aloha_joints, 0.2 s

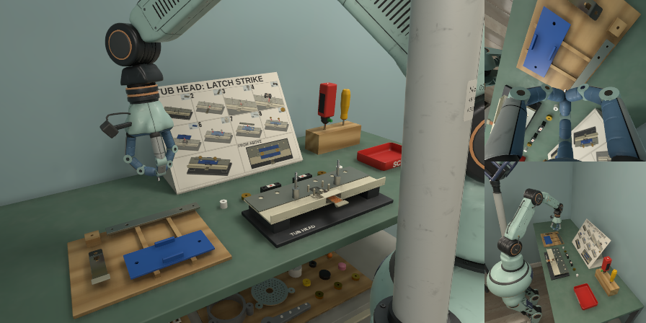R joints -40 33 85 1 63 40, 399 359 142, -12 0 -99, 99 0 -12, 3, tips 0 -10 132, 8 5 133, -7 4 132. Torso joints 305. Base. Camera -227 493 422, 82 -43 -39, -48 -88 -4
[-0.698, 0.583, 1.483, 0.012, 1.092, 0.696, 0.02, 0.000, -0.010, 0.132, 0.008, 0.005, 0.133, -0.007, 0.004, 0.132, 0.305, 0.000, 0.000, 0.000]

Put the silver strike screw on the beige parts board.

[-0.754, 0.730, 1.222, 0.025, 1.202, 0.747, 0.00, 0.000, -0.002, 0.126, -0.002, -0.002, 0.124, 0.001, -0.001, 0.125, 0.305, 0.000, 0.000, 0.000]
